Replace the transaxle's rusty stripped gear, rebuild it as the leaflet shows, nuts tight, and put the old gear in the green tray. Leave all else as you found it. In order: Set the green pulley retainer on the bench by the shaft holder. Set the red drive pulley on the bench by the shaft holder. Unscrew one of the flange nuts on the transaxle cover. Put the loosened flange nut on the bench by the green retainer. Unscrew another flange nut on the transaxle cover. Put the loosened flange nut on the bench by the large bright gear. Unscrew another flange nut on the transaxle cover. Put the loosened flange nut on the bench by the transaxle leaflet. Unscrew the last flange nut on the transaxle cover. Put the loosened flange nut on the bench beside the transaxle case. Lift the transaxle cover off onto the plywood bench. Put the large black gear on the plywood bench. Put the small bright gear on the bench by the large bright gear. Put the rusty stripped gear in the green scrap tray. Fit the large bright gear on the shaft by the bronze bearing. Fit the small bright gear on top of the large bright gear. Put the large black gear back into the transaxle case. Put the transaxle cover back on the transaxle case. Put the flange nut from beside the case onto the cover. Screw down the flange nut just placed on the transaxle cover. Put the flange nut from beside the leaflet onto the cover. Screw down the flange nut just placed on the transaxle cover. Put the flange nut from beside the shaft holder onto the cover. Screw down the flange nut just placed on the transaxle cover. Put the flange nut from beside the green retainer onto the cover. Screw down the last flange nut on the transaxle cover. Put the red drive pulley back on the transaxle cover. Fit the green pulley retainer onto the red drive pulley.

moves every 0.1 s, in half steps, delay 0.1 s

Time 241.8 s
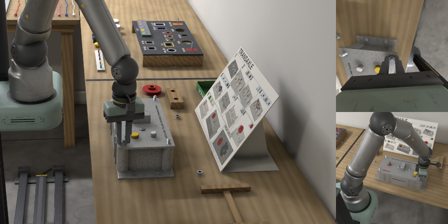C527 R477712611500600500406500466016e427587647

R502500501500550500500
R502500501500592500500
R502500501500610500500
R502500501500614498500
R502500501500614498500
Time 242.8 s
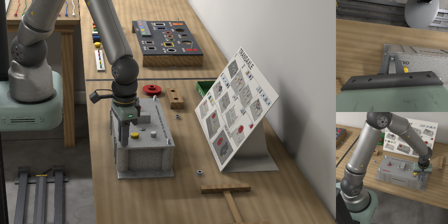C527 R477712612500600500476500597016e435587656

R502500500500616498500
R502500500500616498500
R502500500500614500500
R502500500500614500500
R502500500500614498500
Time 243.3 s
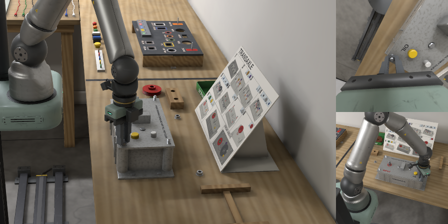C527 R477712612500600500575500566016e442588663

R502500500500614498500
R502500500500614500500
R500500500500614500500
R500500500500614500500
R500500500500614500500
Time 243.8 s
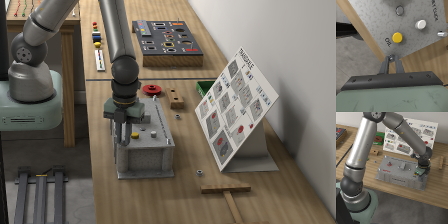C527 R477712612500600500593500464016e449591671

R500500500500612500500e535526539
R500500500498612500500
R500502500498614500500
R500500500500606500511
R500500500500564500500
